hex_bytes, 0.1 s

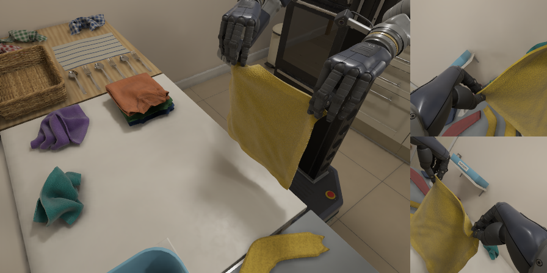R 81 314 559, -17 87 -46, -29 -49 -82, 0, tips 13 42 124, 22 50 126, 1 51 126, -12 47 122, -27 49 109. L 206 313 379, -37 87 -34, 71 50 50, 0, tips 17 -41 125, 22 -52 126, 6 -52 126, -13 -47 121, -28 -49 109. Base. Camera 1415, 0 71 70, 100 0 0

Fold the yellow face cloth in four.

800800800800800800FFF800800800800800800800800800800800800800800800800800800800800800FFF800800800800800800800800800800800800800800800800800800
